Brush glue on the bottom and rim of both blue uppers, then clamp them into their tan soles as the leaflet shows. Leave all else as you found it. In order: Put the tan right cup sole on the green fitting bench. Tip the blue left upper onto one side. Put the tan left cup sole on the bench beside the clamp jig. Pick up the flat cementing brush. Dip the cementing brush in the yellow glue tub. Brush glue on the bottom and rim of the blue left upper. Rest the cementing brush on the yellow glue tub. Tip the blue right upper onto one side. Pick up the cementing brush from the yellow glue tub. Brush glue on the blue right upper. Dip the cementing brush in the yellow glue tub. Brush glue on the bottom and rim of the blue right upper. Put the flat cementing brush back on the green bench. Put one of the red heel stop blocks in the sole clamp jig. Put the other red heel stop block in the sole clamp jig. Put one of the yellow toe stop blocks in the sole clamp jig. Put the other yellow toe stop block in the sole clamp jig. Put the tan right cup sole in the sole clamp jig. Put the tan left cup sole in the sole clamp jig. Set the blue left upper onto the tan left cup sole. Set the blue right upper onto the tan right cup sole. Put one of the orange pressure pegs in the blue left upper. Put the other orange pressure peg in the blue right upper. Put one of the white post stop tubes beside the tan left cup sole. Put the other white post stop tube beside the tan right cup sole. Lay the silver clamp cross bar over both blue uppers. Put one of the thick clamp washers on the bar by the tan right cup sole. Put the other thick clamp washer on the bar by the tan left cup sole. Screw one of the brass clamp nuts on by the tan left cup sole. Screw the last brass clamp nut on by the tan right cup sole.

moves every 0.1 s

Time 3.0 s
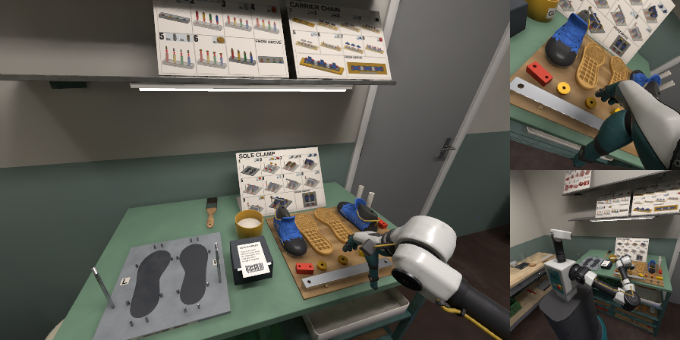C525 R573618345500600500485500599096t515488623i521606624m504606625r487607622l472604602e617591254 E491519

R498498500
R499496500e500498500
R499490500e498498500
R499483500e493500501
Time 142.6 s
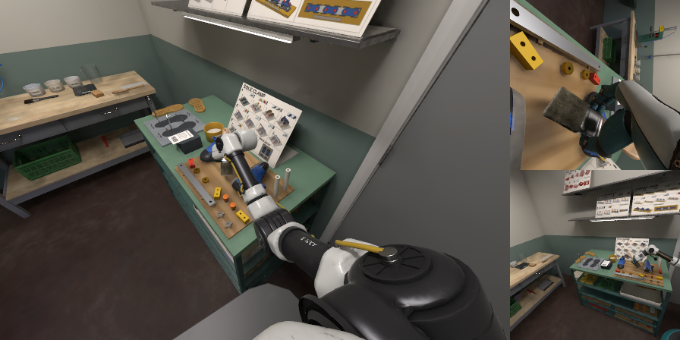C546 R465642406504580559400506499045t516514624i524574626m506574625r490543556l478542551e511617307 E470545

R497516497
R500515499
R501504500
hold
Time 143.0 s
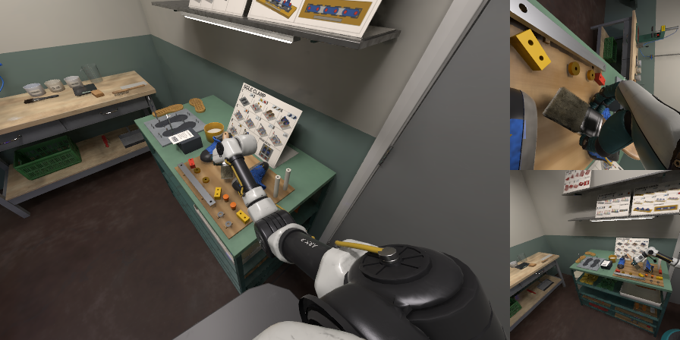C546 R465647406504581559400506499045t516514624i524574626m506574625r490543556l478542551e511617307 E470545

hold
hold
R499498498
R500498498
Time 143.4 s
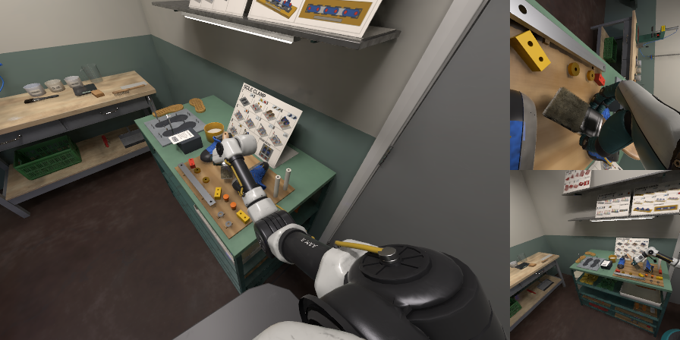C546 R465647406504581559400506499045t516514624i524574626m506574625r490543556l478542551e512617307 E470545

R504500493503500500500t501532492
R508501489505500500500
R511502487506500501500
R512501491506501501500
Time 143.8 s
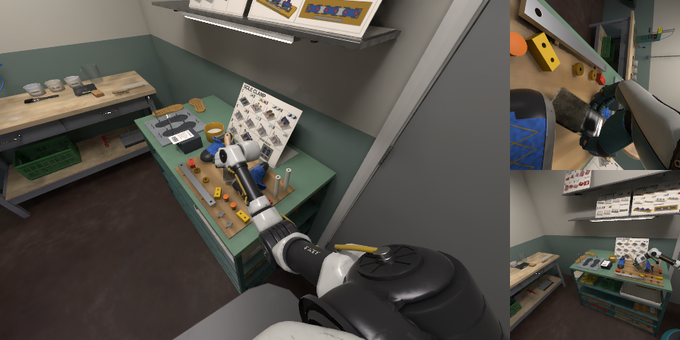C546 R468648403503577564400505499045t516514624i524574626m506574625r490543556l478542551e515622302 E470545

R516500500504501500500
R520497510
R524496516
R526495517
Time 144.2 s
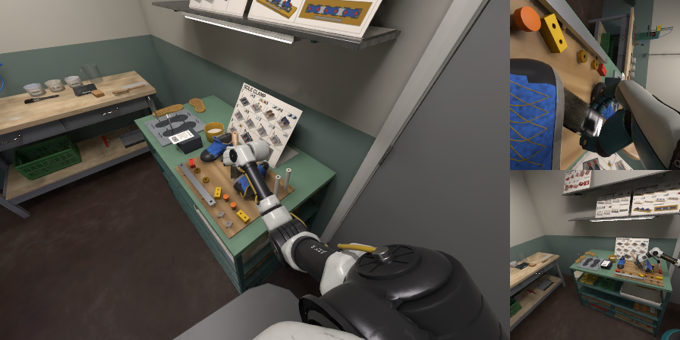C546 R477647407504575566400505500045t516514624i524574626m506574625r490543556l478542551e521623303 E470545

R525495517
R524498517
R522504517
R521508518
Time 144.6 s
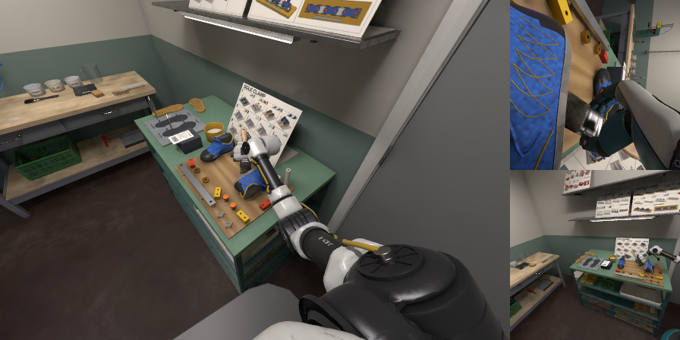C546 R487649415504575566400505500045t516514624i524574626m506574625r490543556l478542551e528619309 E470545

R521508518
R522505518
R520501514
R518497509
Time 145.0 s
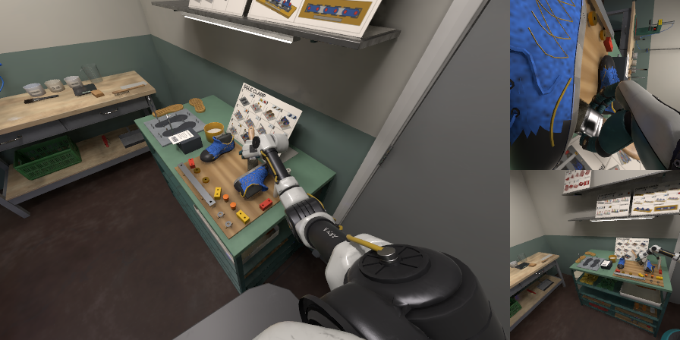C546 R495651422504575566400505500045t516514624i524574626m506574625r490543556l478542551e532614314 E470545

R517494505
R516492502
R515489501
R513486499
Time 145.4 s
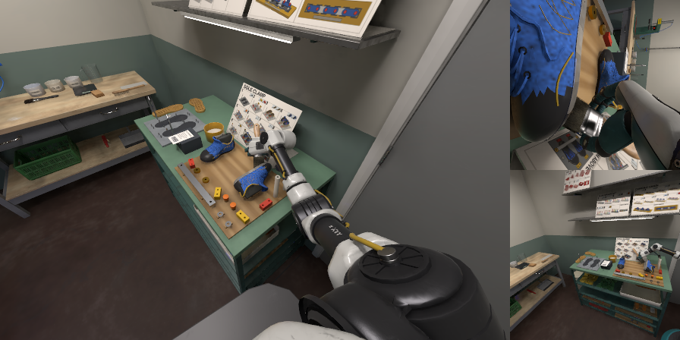C546 R502648424504575566400505500045t516514624i524574626m506574625r490543556l478542551e536613316 E470545

R511484497
R508483495
R504481494
R500480493
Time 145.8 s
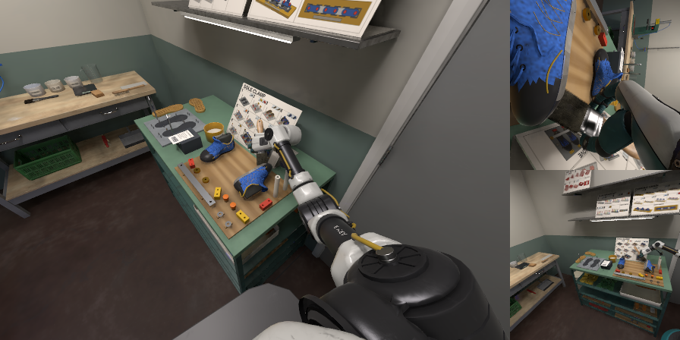C546 R504642423504575566400505500045t515514624i524574626m506574625r490543556l478542551e540613316 E470545

R495482492
R492484490
R487488489
R484492490
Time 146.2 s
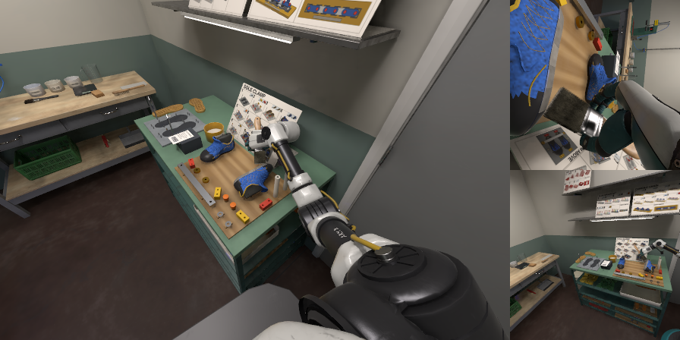C546 R501637419504575566400505500045t515514624i524574626m506574625r490543556l478542551e540614315 E470545

R479496494
R474500498
R465508491
R458515481
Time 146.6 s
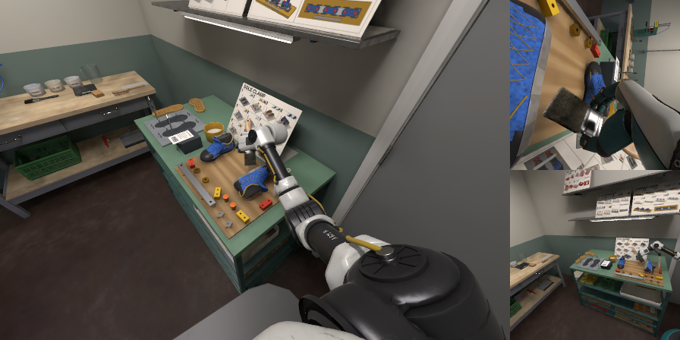C546 R489639416504575566400505500045t515514624i524574626m506574625r490543556l478542551e532616313 E470545

R454518475
R454518474
R460516476
R471513479
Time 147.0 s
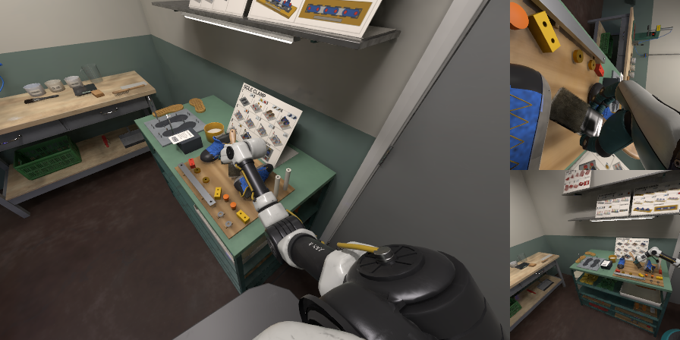C546 R472647407504575566400505500045t515514624i524574626m506574625r490543556l478542551e519621305 E470545

R487507482
R500501484
R499497485
R492494486
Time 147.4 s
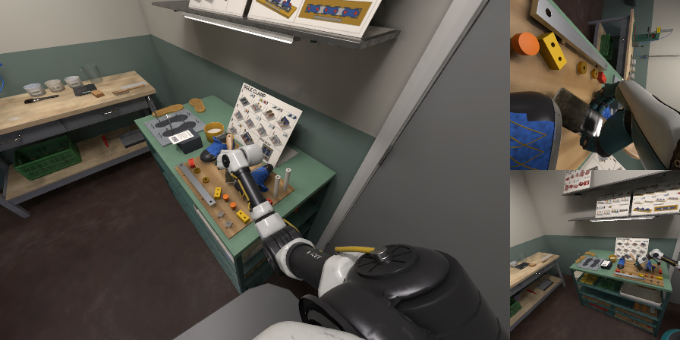C546 R469648401504575566400505500045t515514624i524574626m506574625r490543556l478542551e517625299 E470545

R488491486
R490489487
R495485489
R499483490
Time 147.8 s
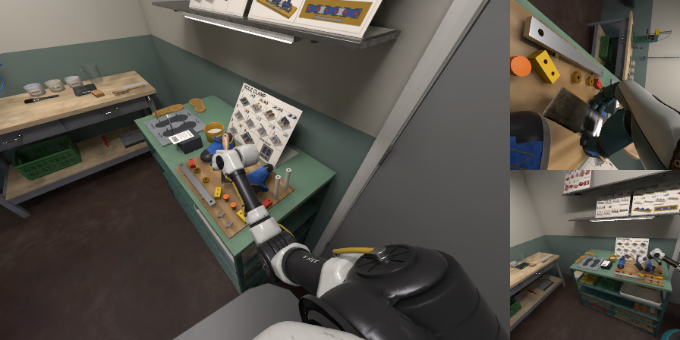C546 R466643396504575566400505500045t515514624i524574626m506574625r490543556l478542551e514626296 E470545

R504482494
R508483498
R511484502
R513487504
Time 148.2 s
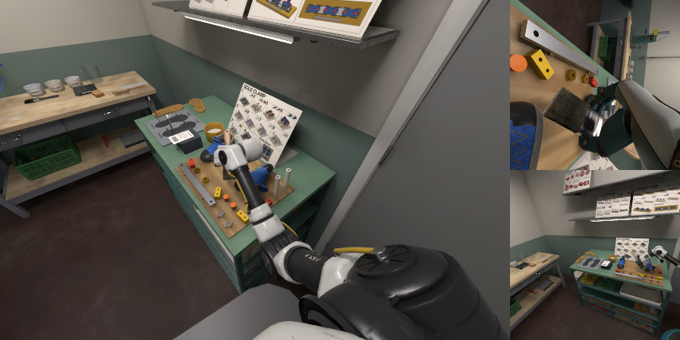C546 R470637396504575566400505500045t515514624i524574626m506574625r490543556l478542551e515625297 E470545

R516493508
R520497512
R523499516i498484496
R524499517
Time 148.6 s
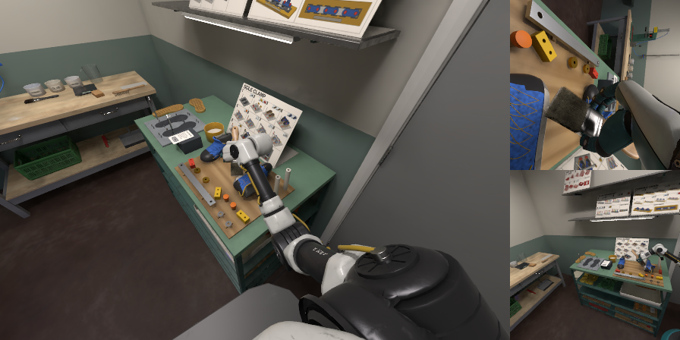C546 R478637402504575566400505500045t515514624i524574626m506574625r490543556l478542551e523624302 E470545

R525498517
R526496517
R525495516
R525496516
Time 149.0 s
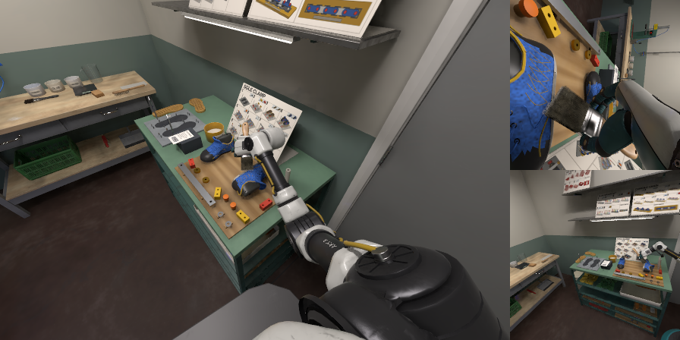C546 R489636409504575566400505500045t515514624i524574626m506574625r490543556l478542551e532621307 E470545

R525496516
R525497516
R523498514
R519500513
